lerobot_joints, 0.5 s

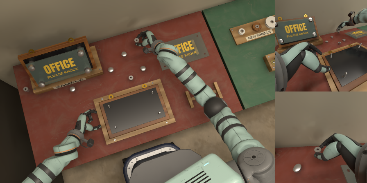R joints 50 13 -17 65 31 -53 82, 703 -76 64, 30 63 -72, 90 -43 1, 8, tips 13 25 105, 13 53 105, 5 38 54. L joints 32 87 -51 133 40 -27 105, 410 201 103, 0 -64 -76, -100 0 0, 31, tips 13 -9 104, 12 -70 105, 5 -36 62. Torso joints 226. Base. Camera 235 101 1163, 21 -9 -97, -32 -95 2
{"right_j1.pos": 50.2, "right_j2.pos": 13.3, "right_j3.pos": -17.4, "right_j4.pos": 65.4, "right_j5.pos": 30.8, "right_j6.pos": -52.8, "right_j7.pos": 81.8, "right_grip.pos": 10, "right_thumb_x.pos": 12.8, "right_thumb_y.pos": 24.8, "right_thumb_z.pos": 104.5, "right_index_x.pos": 13.3, "right_index_y.pos": 52.8, "right_index_z.pos": 104.9, "right_middle_x.pos": 5.4, "right_middle_y.pos": 37.5, "right_middle_z.pos": 54.1, "left_j1.pos": 31.9, "left_j2.pos": 87.1, "left_j3.pos": -51.0, "left_j4.pos": 132.5, "left_j5.pos": 39.9, "left_j6.pos": -26.7, "left_j7.pos": 104.5, "left_grip.pos": 39, "left_thumb_x.pos": 12.7, "left_thumb_y.pos": -9.4, "left_thumb_z.pos": 104.4, "left_index_x.pos": 12.5, "left_index_y.pos": -69.7, "left_index_z.pos": 105.3, "left_middle_x.pos": 5.3, "left_middle_y.pos": -36.4, "left_middle_z.pos": 62.2, "t1.pos": 225.9, "forward.pos": 0.0, "left.pos": 0.0, "turn_left.pos": 0.0}

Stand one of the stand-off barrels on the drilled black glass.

{"right_j1.pos": 36.3, "right_j2.pos": 22.4, "right_j3.pos": -20.2, "right_j4.pos": 94.3, "right_j5.pos": 49.6, "right_j6.pos": -64.6, "right_j7.pos": 75.6, "right_grip.pos": 0, "right_thumb_x.pos": 12.8, "right_thumb_y.pos": 29.7, "right_thumb_z.pos": 103.4, "right_index_x.pos": 14.0, "right_index_y.pos": 47.1, "right_index_z.pos": 103.4, "right_middle_x.pos": 5.3, "right_middle_y.pos": 37.0, "right_middle_z.pos": 54.3, "left_j1.pos": 31.9, "left_j2.pos": 87.0, "left_j3.pos": -51.0, "left_j4.pos": 132.4, "left_j5.pos": 39.9, "left_j6.pos": -26.6, "left_j7.pos": 104.5, "left_grip.pos": 39, "left_thumb_x.pos": 13.2, "left_thumb_y.pos": -9.3, "left_thumb_z.pos": 104.4, "left_index_x.pos": 12.6, "left_index_y.pos": -69.3, "left_index_z.pos": 105.3, "left_middle_x.pos": 5.3, "left_middle_y.pos": -36.4, "left_middle_z.pos": 62.1, "t1.pos": 226.3, "forward.pos": 0.0, "left.pos": 0.0, "turn_left.pos": 0.0}
